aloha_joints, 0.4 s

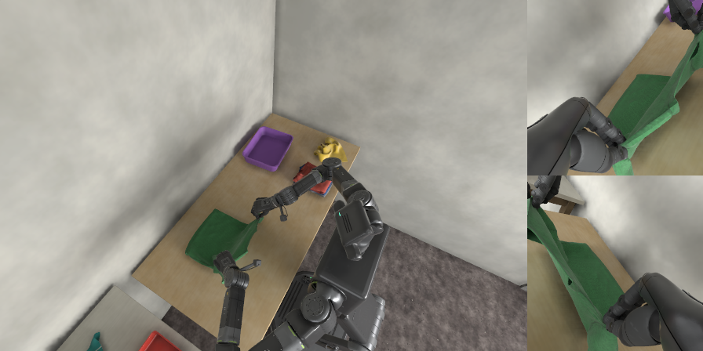R joints 53 47 -66 128 34 -67 48, 422 -93 181, 15 8 -99, 86 48 17, 0, tips 14 44 124, 22 49 125, 4 52 126, -13 47 121, -28 49 109. L joints 68 65 -83 129 40 -50 50, 420 173 183, 15 -8 -99, -87 47 -17, 0, tips 16 -38 125, 22 -52 126, 6 -51 127, -13 -47 122, -27 -49 109. Torso joints 345. Base. Camera 76 456 1383, 30 -52 -80, -87 -50 0
[1.185, 1.138, -1.450, 2.255, 0.696, -0.874, 0.869, 0.00, 0.016, -0.038, 0.125, 0.022, -0.052, 0.126, 0.006, -0.051, 0.127, -0.013, -0.047, 0.122, -0.027, -0.049, 0.109, 0.926, 0.826, -1.152, 2.230, 0.592, -1.174, 0.831, 0.00, 0.014, 0.044, 0.124, 0.022, 0.049, 0.125, 0.004, 0.052, 0.126, -0.013, 0.047, 0.121, -0.028, 0.049, 0.109, 0.345, 0.000, 0.000, 0.000]

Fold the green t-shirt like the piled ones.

[1.121, 1.172, -1.491, 2.321, 0.644, -0.884, 0.889, 0.00, 0.019, -0.075, 0.107, 0.019, -0.031, 0.116, 0.005, -0.039, 0.120, -0.013, -0.048, 0.122, -0.027, -0.049, 0.109, 0.873, 0.834, -1.212, 2.292, 0.544, -1.207, 0.865, 0.00, 0.019, 0.075, 0.108, 0.019, 0.031, 0.117, 0.005, 0.041, 0.120, -0.013, 0.047, 0.122, -0.028, 0.050, 0.109, 0.346, 0.000, 0.000, 0.000]
